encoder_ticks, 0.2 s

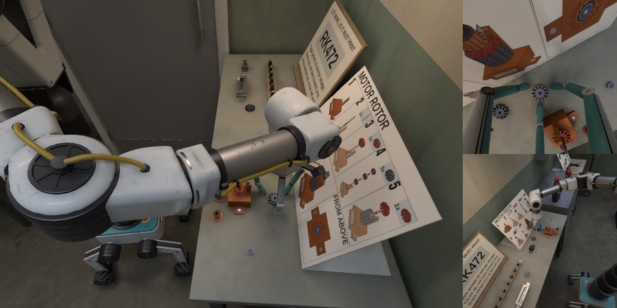R joints 67 46 -78 71 -104 80 3, 597 -284 12, 0 0 -100, -93 -37 0, 51, tips 0 -32 200, 27 16 199, -27 16 200. Torso joints 445. Base. Camera 463 -639 610, 4 66 -75, 100 -9 -3
2811,2570,1161,2855,866,2958,2082,51,0,-32,200,27,16,199,-27,16,200,445,0,0,2048

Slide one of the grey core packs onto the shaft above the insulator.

2810,2570,1160,2855,866,2956,2082,50,0,-30,200,26,16,199,-27,16,200,445,0,0,2048
